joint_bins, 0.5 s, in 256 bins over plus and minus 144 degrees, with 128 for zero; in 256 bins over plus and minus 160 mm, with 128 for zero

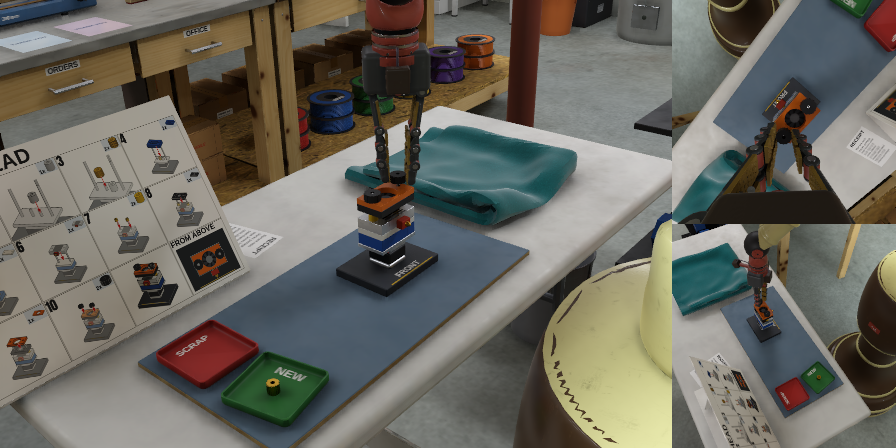R joints 32 27 28 85 0 41 -159, 550 -327 169, 0 0 -100, 81 59 0, 23. Torso joints 247. Camera 4 551 631, 53 -70 -47, -81 -58 -6

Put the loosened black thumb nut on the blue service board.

130 126 128 129 128 129 140 33 128
